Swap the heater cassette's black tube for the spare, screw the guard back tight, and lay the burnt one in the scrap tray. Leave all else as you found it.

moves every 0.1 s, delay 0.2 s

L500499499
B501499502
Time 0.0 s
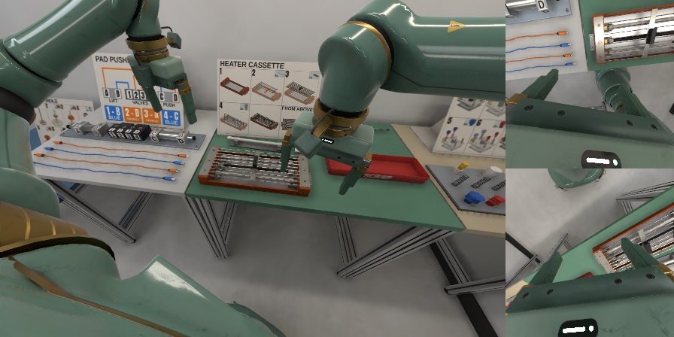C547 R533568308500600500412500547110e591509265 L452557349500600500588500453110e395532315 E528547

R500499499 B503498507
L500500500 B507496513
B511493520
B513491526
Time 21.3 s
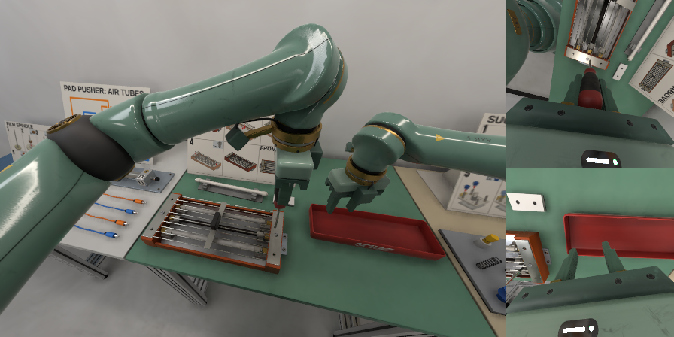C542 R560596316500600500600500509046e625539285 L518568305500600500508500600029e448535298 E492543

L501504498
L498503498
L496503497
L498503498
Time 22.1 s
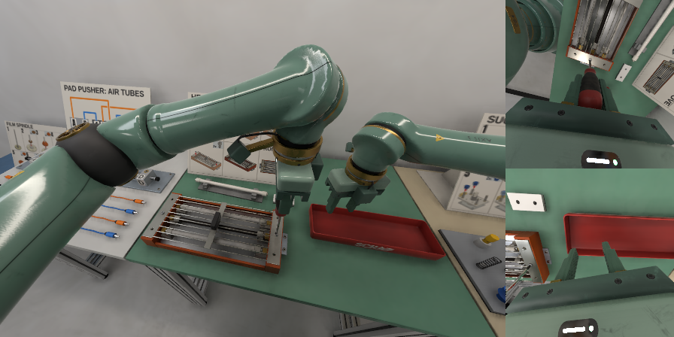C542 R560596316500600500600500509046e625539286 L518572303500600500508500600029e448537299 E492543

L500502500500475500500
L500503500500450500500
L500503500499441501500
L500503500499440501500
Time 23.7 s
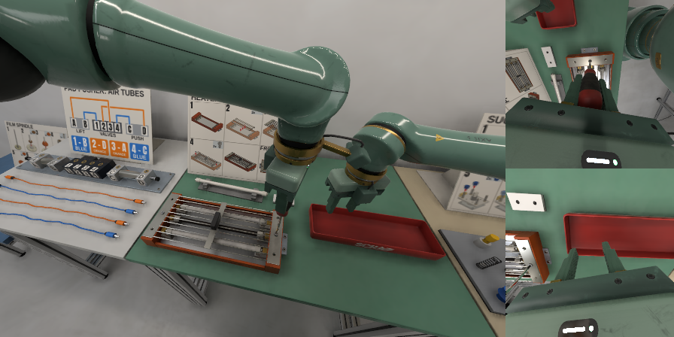C542 R560596316500600500600500509046e625539286 L519572303500600501484500401029e450498286 E492543

L500499499499442499500e501498499
L500499498499441499500e500501501
L501499498499441499500e498503502
L501499498499441499500e499502501
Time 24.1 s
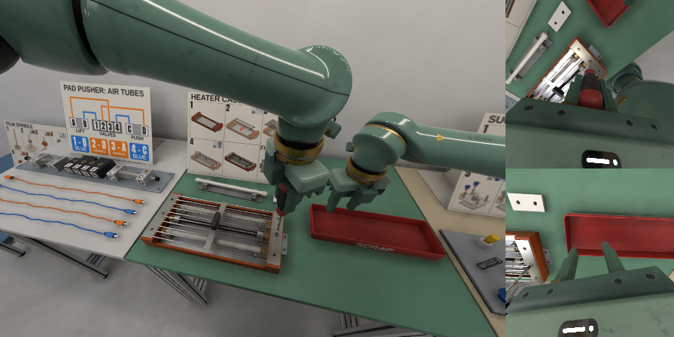C542 R560596316500600500600500509046e625539285 L518572303499600501557501418029e451497285 E492543

L501499498499442498500e499501501
L501499498499444498500e498501501
L501499498499465498500
hold
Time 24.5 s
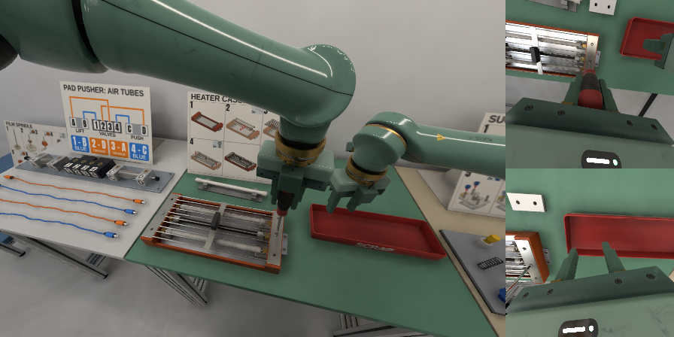C542 R560595316500600500600500509046e625539285 L518572303498600501600502503029e452496285 E492543

hold
L501499499499500498500
hold
L501499499499503498500
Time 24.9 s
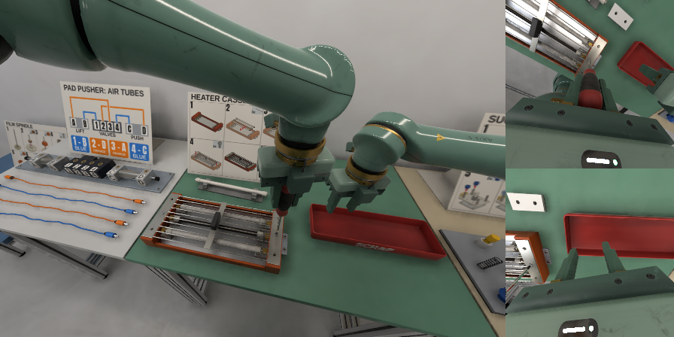C542 R560595316500600500600500509046e625539285 L518572303498600501599501514029e452496284 E492543

L500496500499513499500
L498493500499527499500
L498495500499542499500
L499498500500553500500
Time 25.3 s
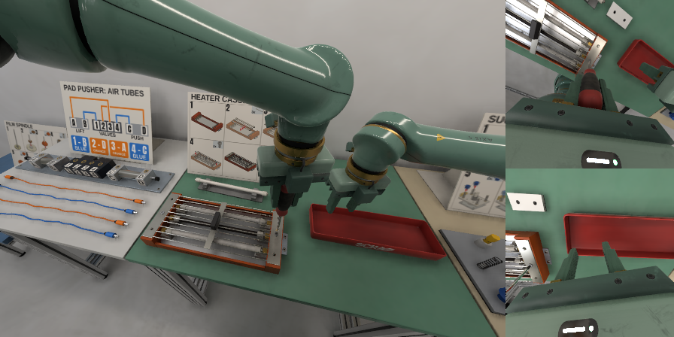C542 R560595316500600500600500509046e625539285 L518571303499600500600501500029e449498286 E492543

L500500500500558501500
L500500500500558501500
L500500500500560500500
L500500499500560500500
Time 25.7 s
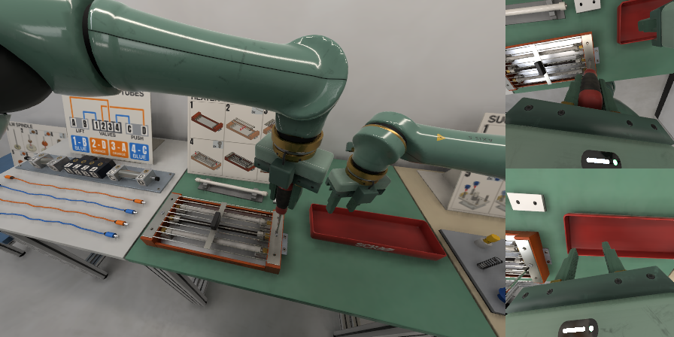C542 R560595316500600500600500509046e625539285 L518570303500600500570500429029e446509292 E492543

L501500499500558500500
L501500499500559501500
L501500499500559501500e505530507
L501499499500558500500
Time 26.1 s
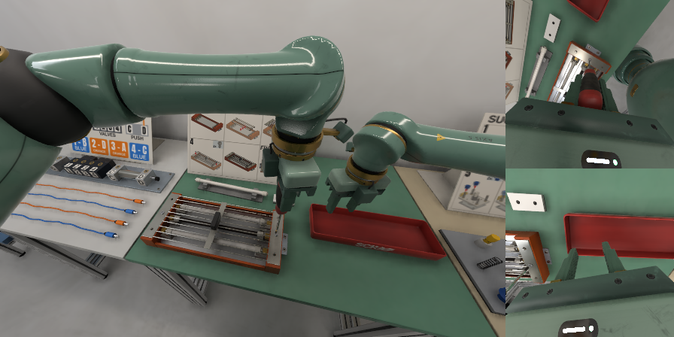C542 R560595316500600500600500509046e625539285 L518570303500600500476500403029e446521296 E492543

L500499499500559500500
L500499498500559500500
L501499498500559500500
L501499499500558500500e505512500
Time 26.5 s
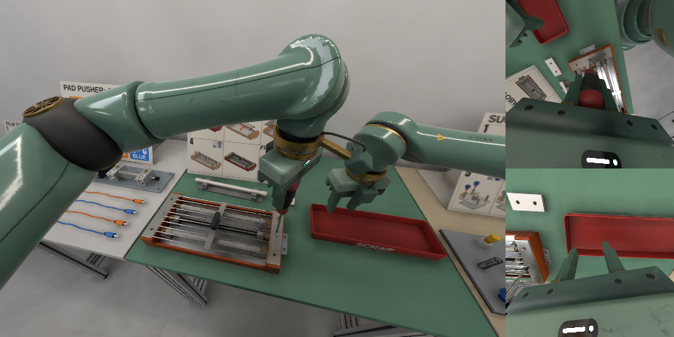C542 R560595316500600500600500509046e625539285 L518570303500600500414500448029e448532298 E492543

L500499500500559500500e502503500
L500498499500559500500e500499500
L500498499500559500500e500498500
L500498500500559500500e500497500
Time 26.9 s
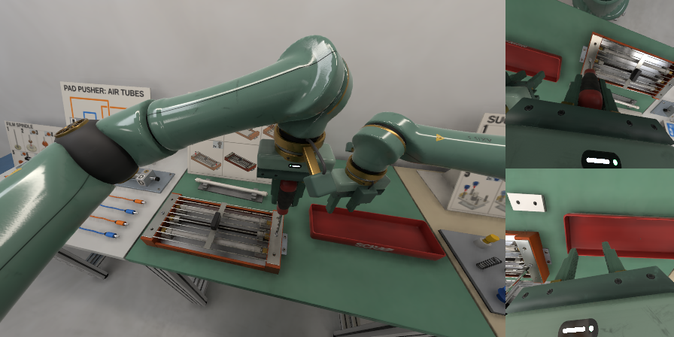C542 R560596316500600500600500509046e625539286 L519569303500600500410500544029e449536298 E492543

L500498499500559500500e499497500
L500498499499554500500e499498500
L500499500500534500500
L500499500500512500500
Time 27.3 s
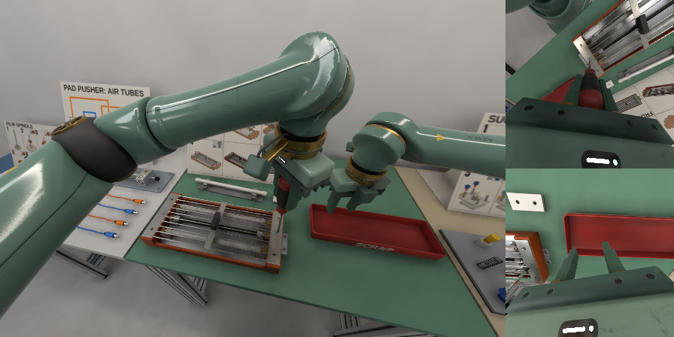C542 R560595316500600500600500509046e625539285 L519569303500600500476500597029e449534298 E492543

hold
hold
hold
L498503499
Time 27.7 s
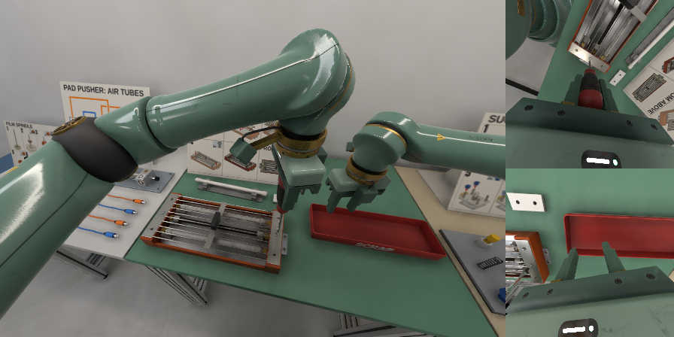C542 R560595316500600500600500509046e625539285 L519569303500600500487500599029e449535298 E492543

L496506498
L496506498
L497504498
L499504499
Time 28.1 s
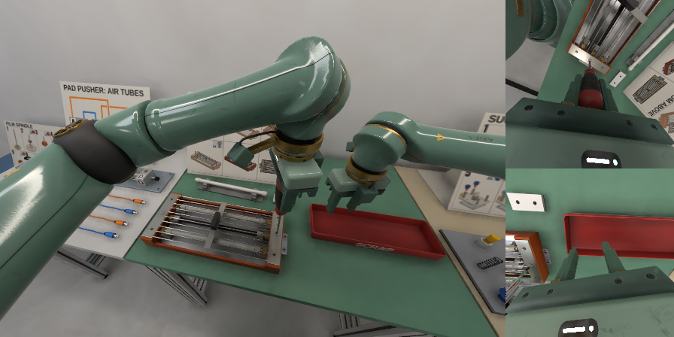C542 R560595316500600500600500509046e625539285 L517571302500600500486500599029e448537299 E492543

L500506500
L500506500
hold
hold
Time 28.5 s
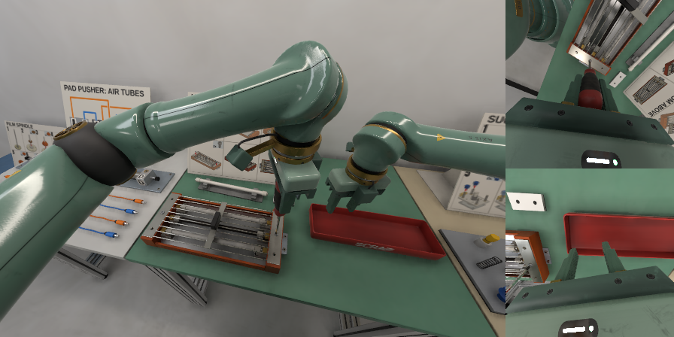C542 R560595316500600500600500509046e625539286 L517571302500600500486500599029e448537299 E492543

L499498500
L499492500
L500491499
hold
L500498499
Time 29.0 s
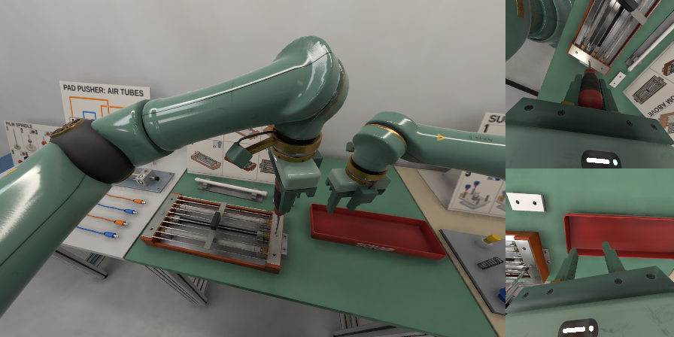C542 R560595316500600500600500509046e625539285 L517569302500600500486500599029e448535298 E492543

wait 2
L500499500
hold
L502502501
L503505502
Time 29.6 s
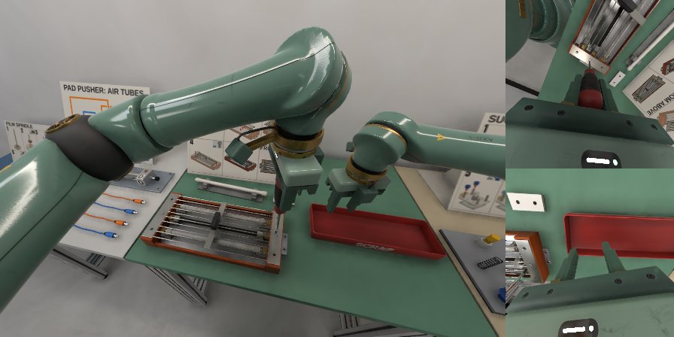C542 R560595316500600500600500509046e625539285 L517568302500600500486500599029e448534298 E492543

L501506501
L499504499
L499504499
L500504499
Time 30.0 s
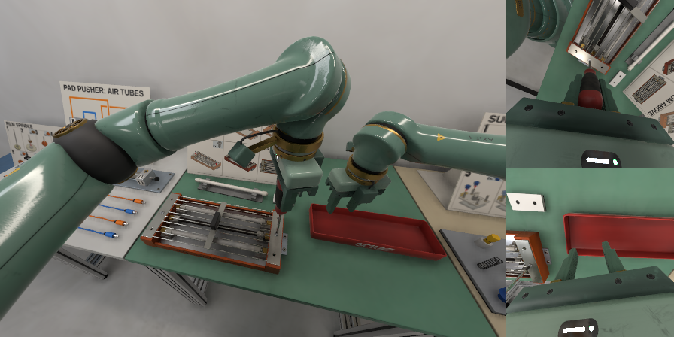C542 R560595316500600500600500509046e625539285 L518570303500600500486500599029e448536298 E492543

hold
hold
L500501500500476500500
L499502500500452499500
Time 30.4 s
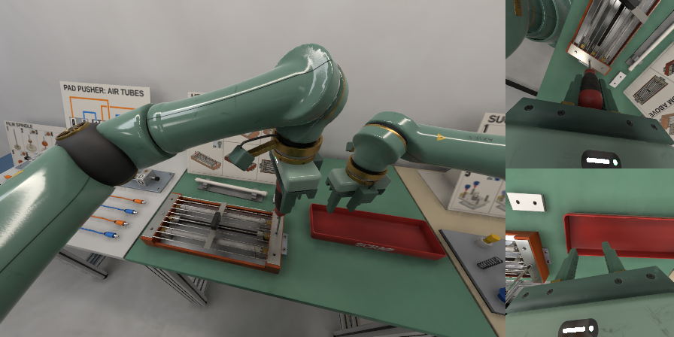C542 R560595316500600500600500509046e625539285 L518571303500600500482500598029e448537299 E492543

L499502500500443500500
L499502500500442501500
L500502500500442501500
L499502500500443501500
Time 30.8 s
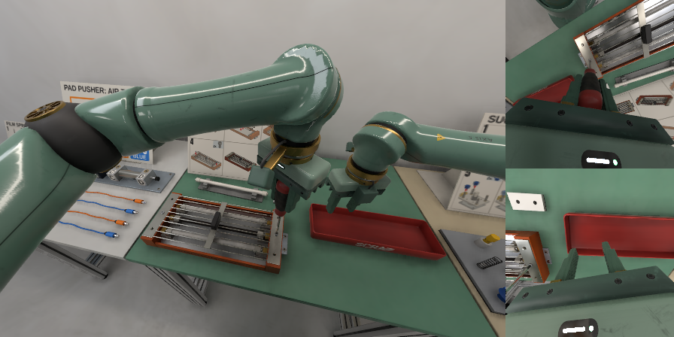C542 R560595316500600500600500509046e625539286 L518572303501600500420501560029e445527298 E492543

L499502500500443501500
L499502500500442501500
L500502500500442501500
L500502500500442501500
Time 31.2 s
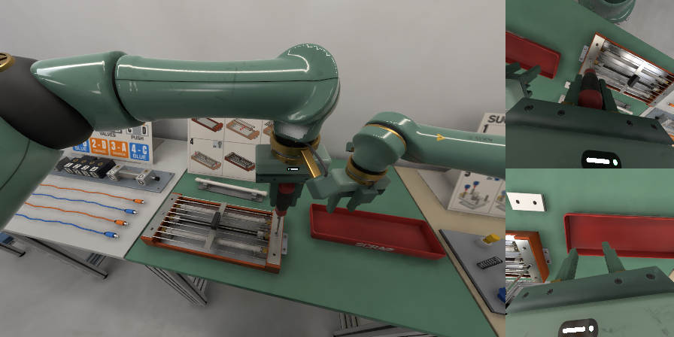C542 R560595316500600500600500509046e625539286 L518572303501600500405501468029e445515295 E492543

L500502500500443501500
L500502500500442501500
L500502500500442500500
L500502500500442500500
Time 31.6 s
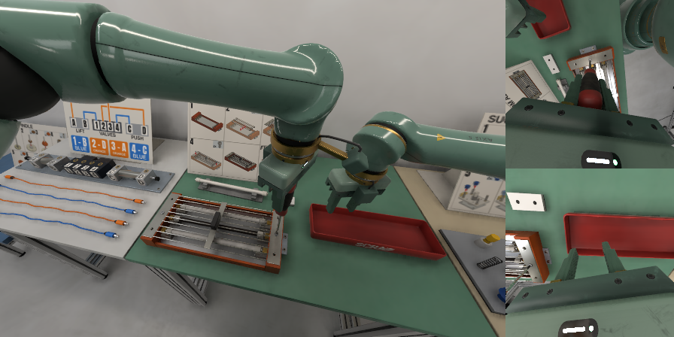C542 R560595316500600500600500509046e625539286 L518572303500600500463500407029e447504290 E492543

L500502500500442500500e508481488
L500501500500442500500e505491494
L500501500500442500500e502497498
L500501500500443500500e501500500
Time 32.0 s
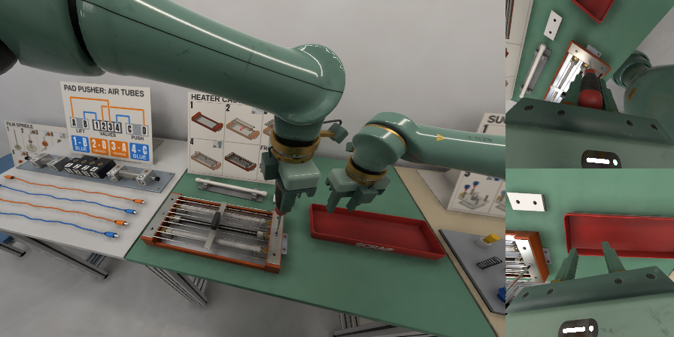C542 R560596316500600500600500509046e625539286 L518572303500600500548500412029e450497286 E492543

L500501500500443500500e500501501
L500501499500442500500e500500500
L500501499500442500500e500500500
L500501500501448500500e499500500
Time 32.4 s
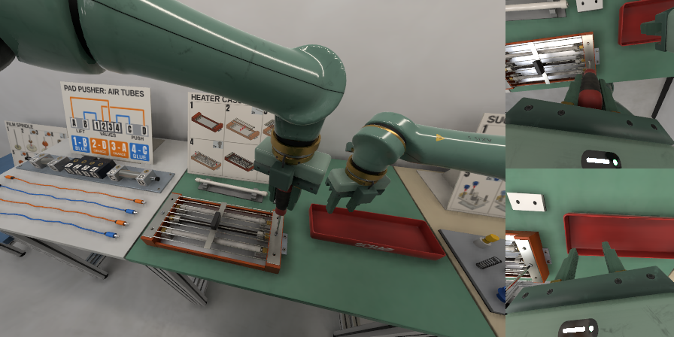C542 R560596316500600500600500509046e625539286 L518572303500600500598500480029e450497285 E492543

L500497500501480500500
L500494500501514499500
L500494500500539499500
L499497499500553500500
